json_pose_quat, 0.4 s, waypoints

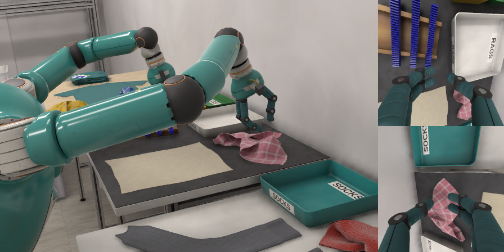R 692 -126 124, 38 1 -93, -93 -3 -38, 27, tips 0 -23 145, 12 21 147, -12 21 146. L 569 241 105, 28 -4 -96, 95 -14 28, 23, tips 0 20 145, 12 -20 147, -12 -19 147. Base. Camera 114 -1171 498, 32 90 -30, 93 -36 -8
{"right": {"position": [0.692, -0.126, 0.124], "rotation": [0.139, -0.705, 0.682, -0.134], "gripper": 0.027, "thumb": [0.000, -0.023, 0.145], "index": [0.012, 0.021, 0.147], "middle": [-0.012, 0.021, 0.146]}, "left": {"position": [0.569, 0.241, 0.105], "rotation": [0.107, 0.748, 0.648, 0.093], "gripper": 0.023, "thumb": [0.000, 0.020, 0.145], "index": [0.012, -0.020, 0.147], "middle": [-0.012, -0.019, 0.147]}, "base": [0.000, 0.000, 0.000]}

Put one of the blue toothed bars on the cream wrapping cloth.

{"right": {"position": [0.692, -0.125, 0.124], "index": [0.012, 0.021, 0.146]}, "left": {"position": [0.487, 0.329, 0.060], "rotation": [0.080, 0.782, 0.615, 0.064]}}
